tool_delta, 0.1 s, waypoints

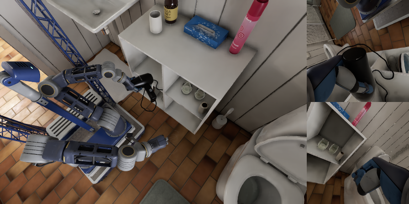R -16 753 149, 23 93 27, 89 -32 33, 0, tips 18 37 67, 14 40 105, 5 37 63, -9 34 56. L -176 834 522, 49 65 58, -31 -49 81, 64, tips 13 -2 105, 18 -77 105, 3 -80 105, -11 -79 102. Camera 1484, -7 90 42, 100 8 0

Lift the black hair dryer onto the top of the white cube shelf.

R523516506495508473500t500500500i500500501m500499500r500500500 L448453484516485516486t504440476i499539492m500523497r501510500
